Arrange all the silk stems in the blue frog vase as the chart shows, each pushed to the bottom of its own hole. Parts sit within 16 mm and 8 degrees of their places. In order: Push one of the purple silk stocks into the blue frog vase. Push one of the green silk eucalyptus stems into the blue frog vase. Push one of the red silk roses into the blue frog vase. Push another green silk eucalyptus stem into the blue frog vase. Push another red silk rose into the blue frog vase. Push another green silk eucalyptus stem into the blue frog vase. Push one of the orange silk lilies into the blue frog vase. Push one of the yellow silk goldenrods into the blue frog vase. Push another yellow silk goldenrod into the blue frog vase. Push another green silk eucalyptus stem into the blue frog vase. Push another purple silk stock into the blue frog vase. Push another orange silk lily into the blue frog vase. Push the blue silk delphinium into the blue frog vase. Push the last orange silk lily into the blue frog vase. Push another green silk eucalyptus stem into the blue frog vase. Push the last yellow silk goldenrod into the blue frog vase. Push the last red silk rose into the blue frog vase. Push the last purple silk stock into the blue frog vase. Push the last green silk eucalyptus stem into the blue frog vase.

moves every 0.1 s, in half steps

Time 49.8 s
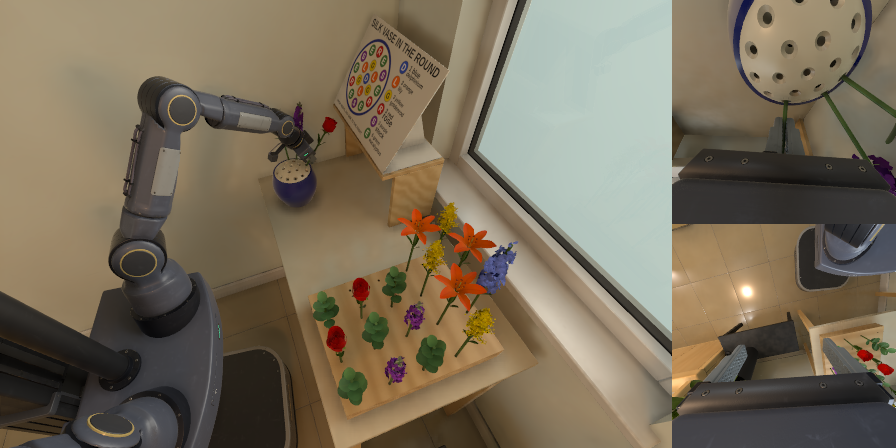C551 R459605222500600500480500598110e384565232 L467680469530587538446483582005e408583398

hold
hold
L498500500498500500516
L498498500
hold
hold
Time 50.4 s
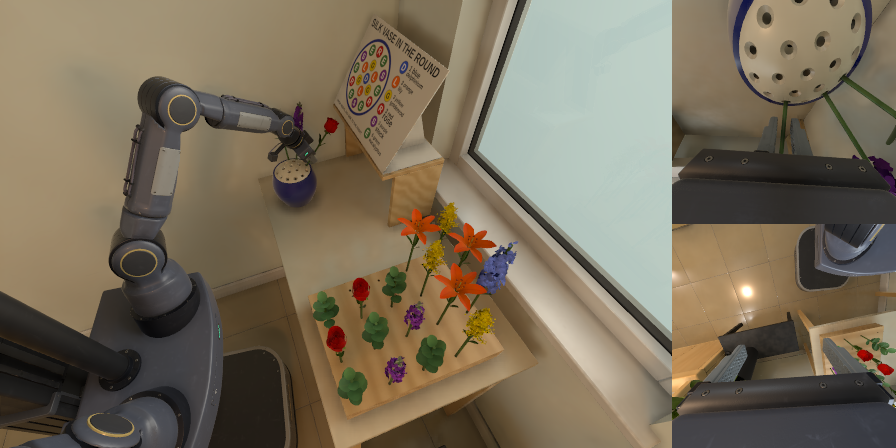C551 R459605222500600500480500598110e384565232 L467680469530588537446483583021e408583398

hold
L498496498
L492490494
L487484487
L481476479
L480472467500502500500
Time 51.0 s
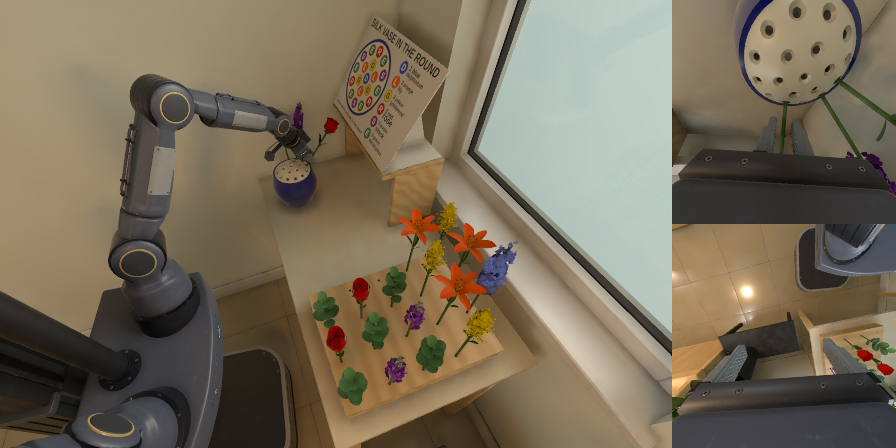C551 R459605222500600500480500598110e384565232 L465677466530588538446483583021e405581396

L487478445500506496500
L498488426500510492500
L505500406501514490500
L512508396501516488500
L516514393501518488500
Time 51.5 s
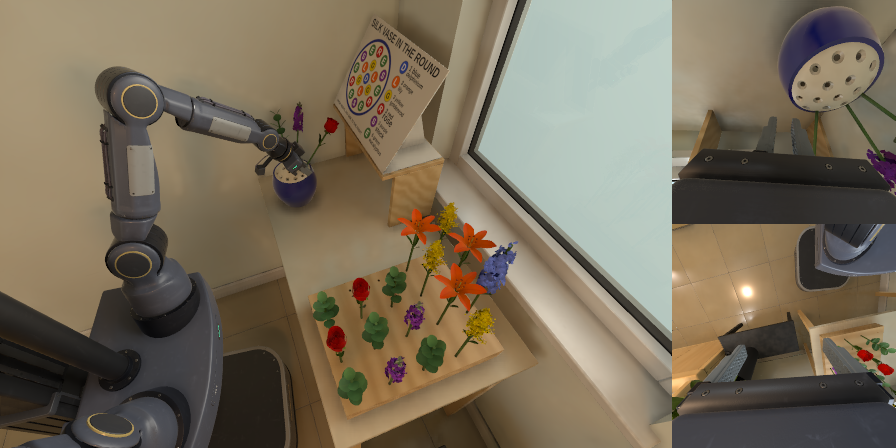C551 R459605222500600500480500598110e384565232 L465675445541585535454486588021e396573388

L516518391501518488500
L516522389501518488500
L514520391499518486500
L512522388499520486500
L512522390499520488500
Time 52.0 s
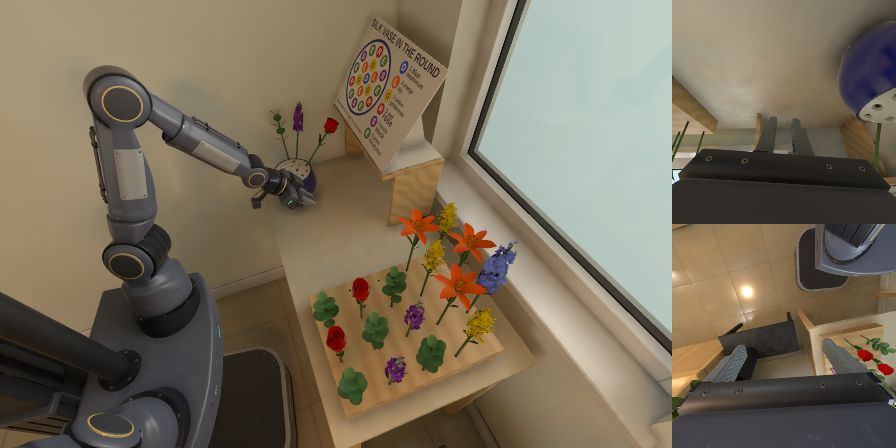C551 R459605222500600500480500598110e384565232 L469681415556579526468491594021e396570381

L510522390497520488500
L506522388497520488500
L506520392497520486500
L504520388497522486500
L502520388497522486500
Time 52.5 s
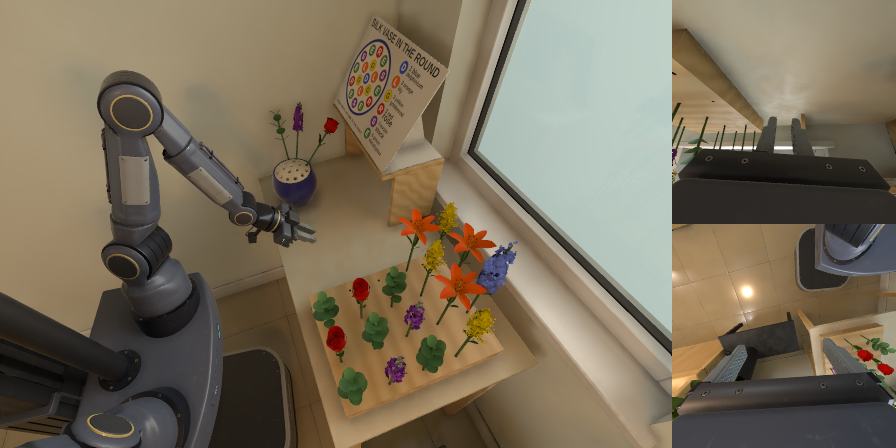C551 R459605222500600500480500598110e384565232 L471687385569571513486496599021e405571377

L502518390499522486500
L502518386497522486500
L504516386497522486500
L504514388497522486500
L506512388497524484500
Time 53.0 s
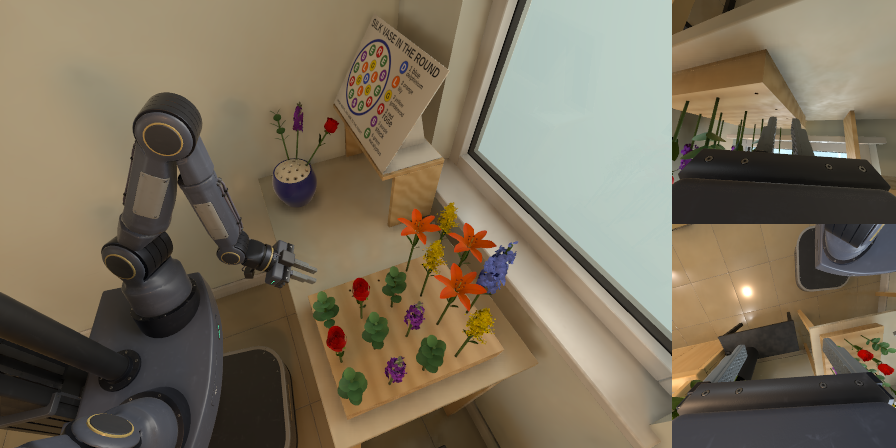C551 R459605222500600500480500598110e384565232 L473692355579562496506498600021e423578366

L508510394495522484500
L507506404495518486500
L506502420497516488500
L507500436499514490500
L506500458498508494500
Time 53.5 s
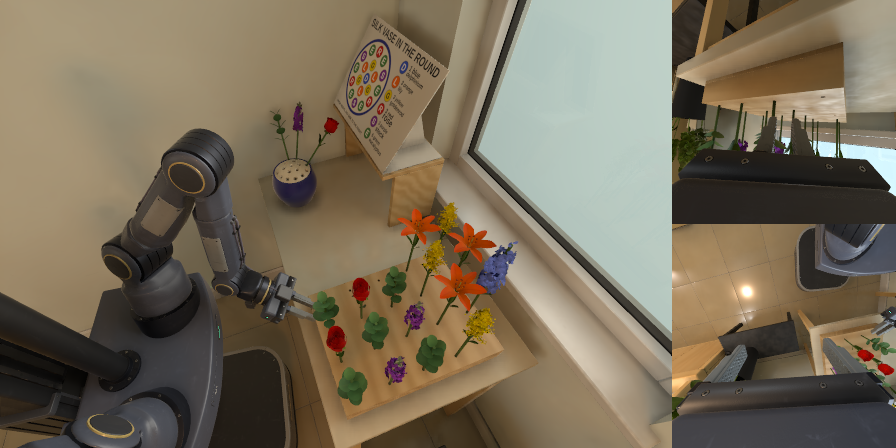C551 R459605221500600500480500598110e384565232 L475694331584552481522500598021e435587353

L503500476498504496500
L499498490498502498500
L498498498
hold
hold
L504504500
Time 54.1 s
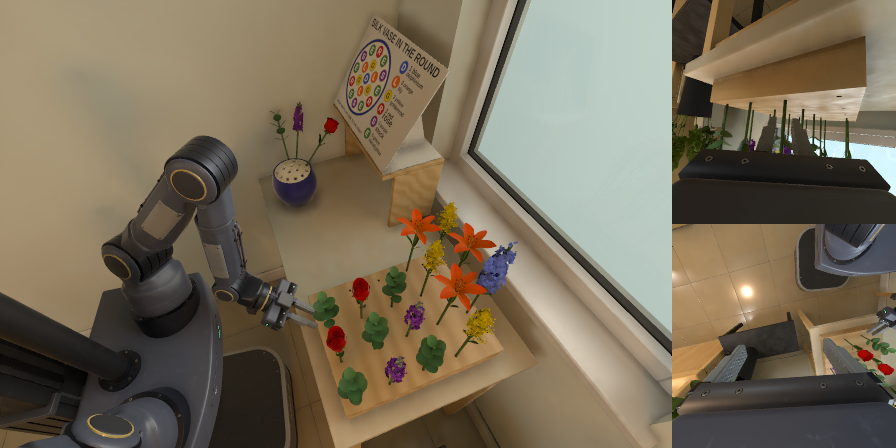C551 R459605222500600500480500598110e384565232 L476694327584550479524500597021e436588351

L510510499
L522514495
L530514492
L532512492
L528508494500500500479
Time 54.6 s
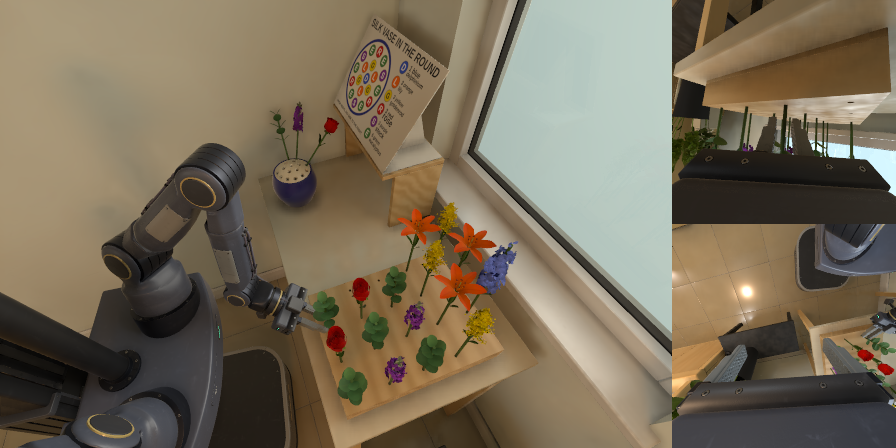C551 R459605222500600500480500598110e384565232 L483697325584550479524500597021e439591350

L520504497
L512500499
hold
hold
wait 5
L498498500
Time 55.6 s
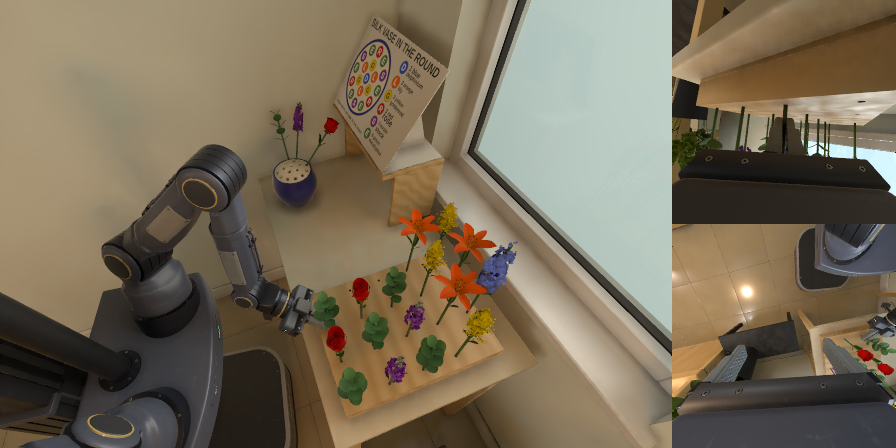C551 R459605222500600500480500598110e384565232 L486698325584550479524500597005e439591350

L498488500
L498476500
L498456502
L498440502
L498438502
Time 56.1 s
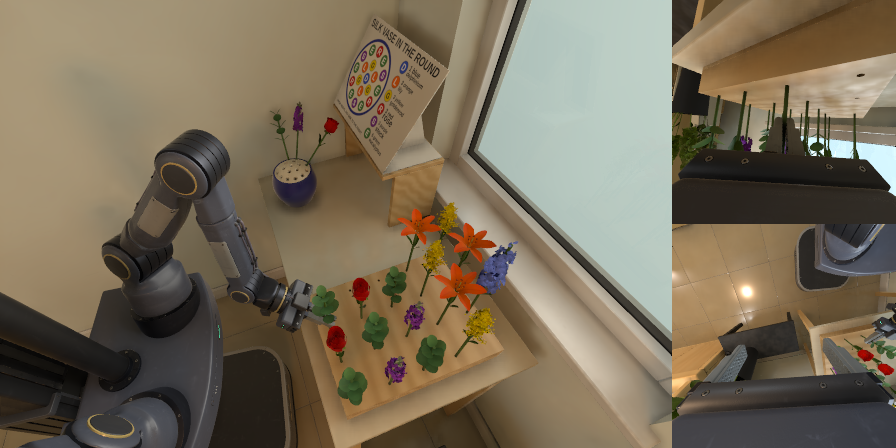C551 R459605221500600500480500598110e384565232 L486689325584550479524500597005e431583352

L498446502
L499458514500498502500
L500466532500496504500
L501470558499490510500
L500470582497486514500
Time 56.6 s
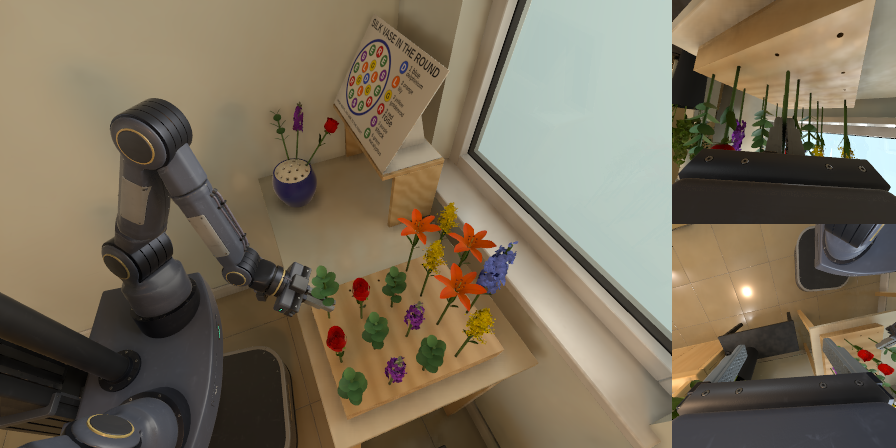C551 R459605221500600500480500598110e384565232 L486678332583554482520501598005e417573360

L497472598497484516500
L494474606497482518500
L492478606497482518500
L492478608497480516500
L490480610497480516500
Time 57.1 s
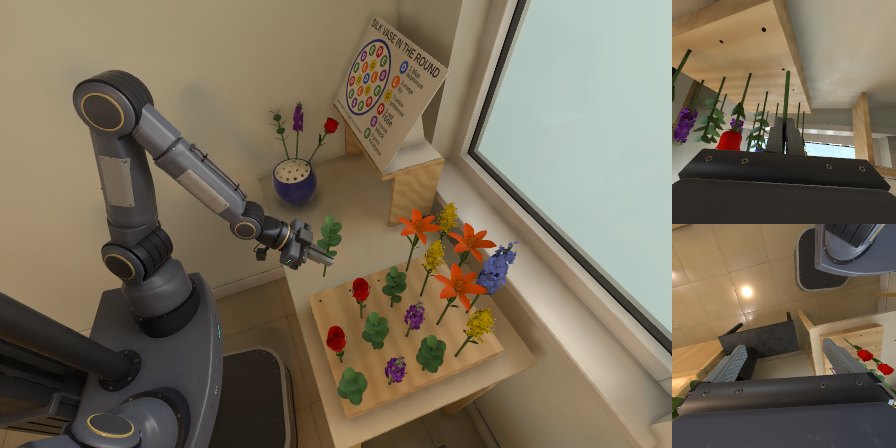C551 R459605222500600500480500598110e384565232 L485672360575566494503506600005e398568374

L486480607499480516500
L484480609499480516500
L482480609497478514500
L480480611497478514500
L478480607497478514500
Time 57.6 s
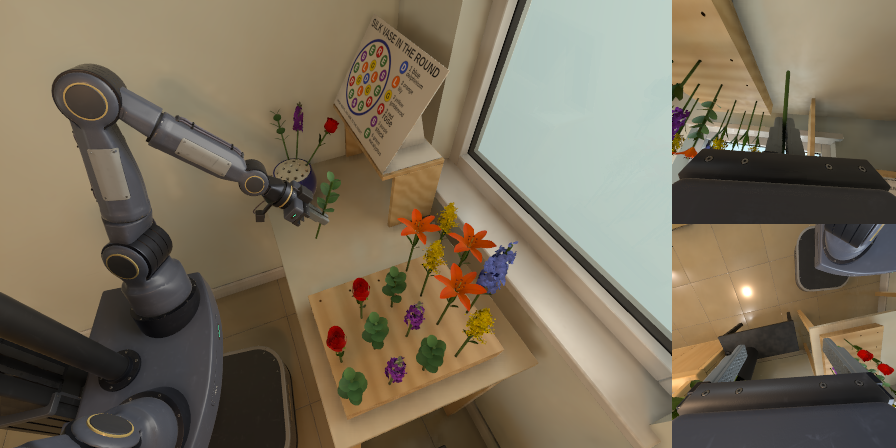C551 R459605222500600500480500598110e384565232 L481666390565576505483508598005e387567379

L476480607499478512500
L474482609499476512500
L472482605497476512500
L470482607499476512500
L468482606499476510500
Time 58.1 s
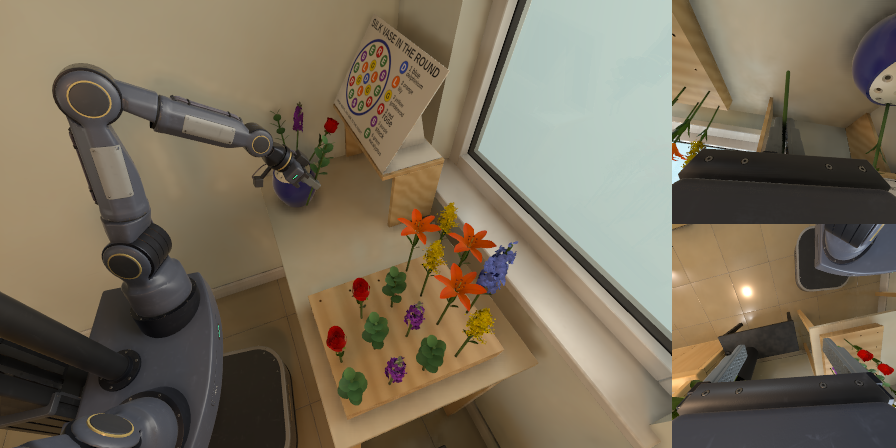C551 R459605222500600500480500598110e384565232 L474661419553583517461506592005e386568381

L466484606499474510500
L466486604501474510500
L468488604501474510500
L470492607502474508500
L472498609502472508500
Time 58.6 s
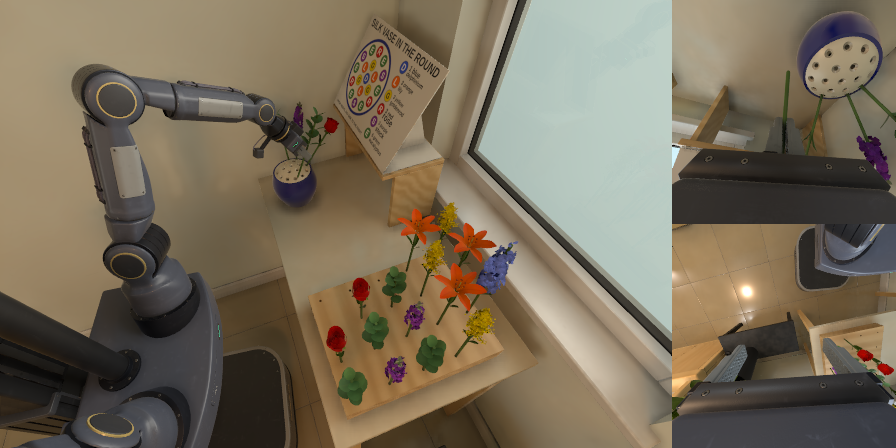C551 R459605222500600500480500598110e384565232 L466658448540587528440502580005e393570384

L476506609504470508500
L484512605504472508500
L497522596504476508500
L505530586504478508500
L512532567504484506500
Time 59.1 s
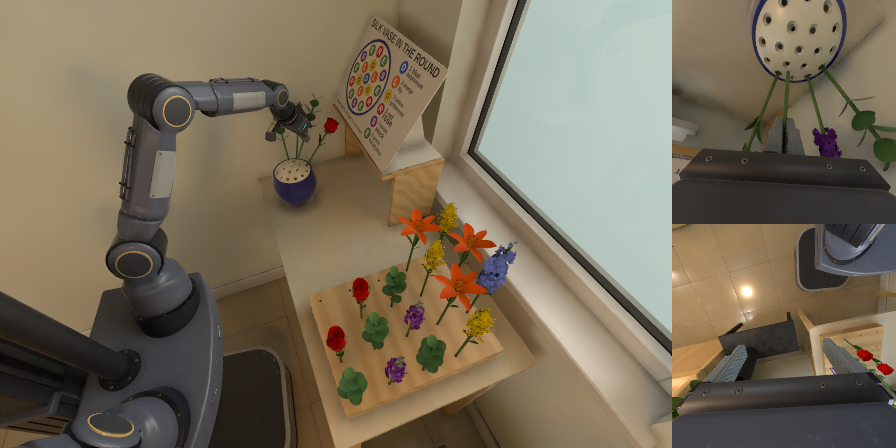C551 R459605222500600500480500598110e384565232 L464663475524589538422495563005e410581393

L516528547502488504500
L513520527
L507512514502496500500
L504504504
hold
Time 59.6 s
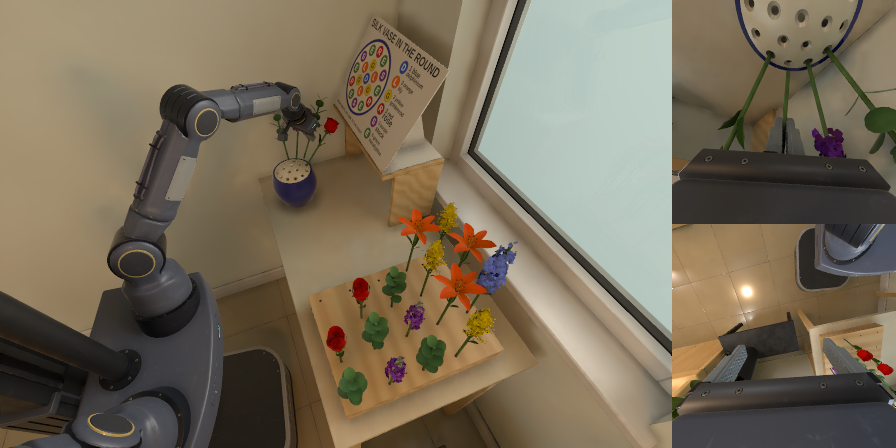C551 R459605222500600500480500598110e384565232 L467669483520589540418493557005e417588397

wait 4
L498496496
hold
hold
hold
L496502498
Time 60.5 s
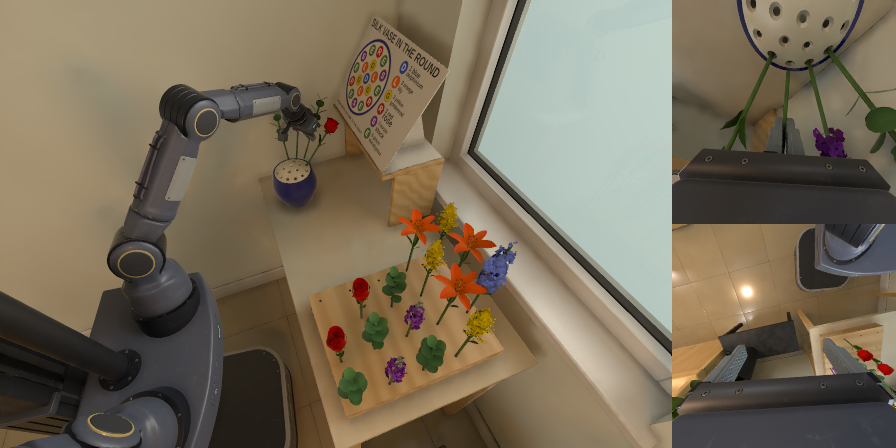C551 R459605222500600500480500598110e384565232 L467668483520589540419493557005e417588397

L494504496
L492504496
L492506494
L494510494
L492512492
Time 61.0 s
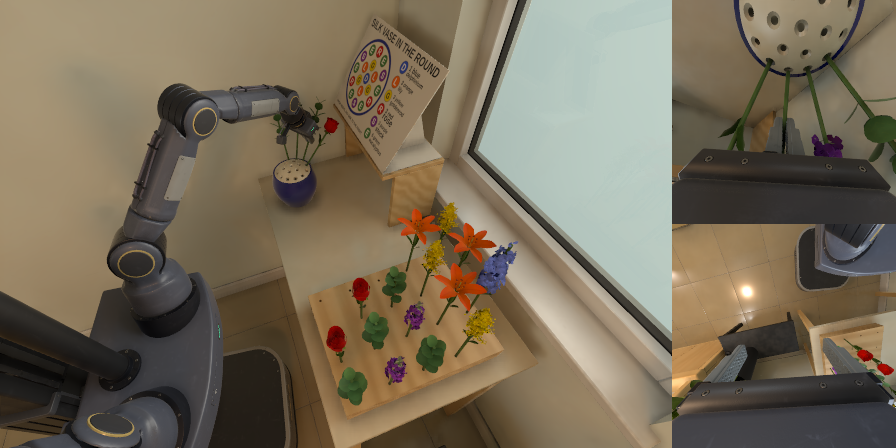C551 R459605222500600500480500598110e384565232 L466671482520589540419493557005e417588396

L491516489
L489518487
L489520487
L487522487
L489520487
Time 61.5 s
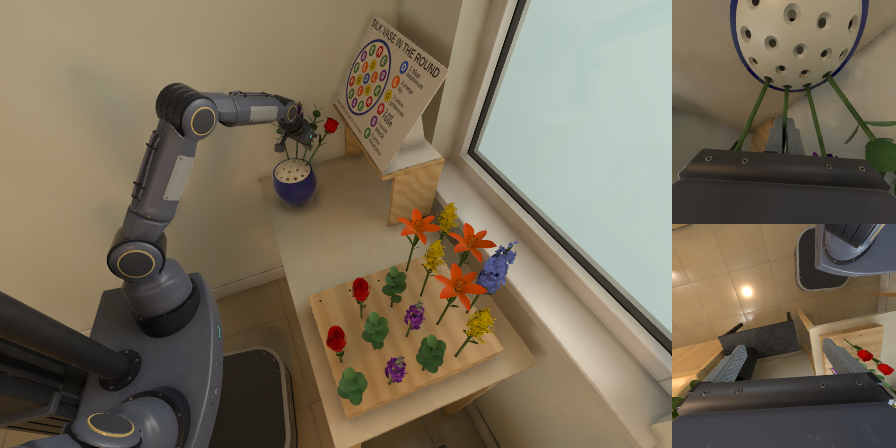C551 R459605222500600500480500598110e384565232 L463676479520589540419492558005e416587396

L489518489
L490512491
L494508494
L496506494
L496502496
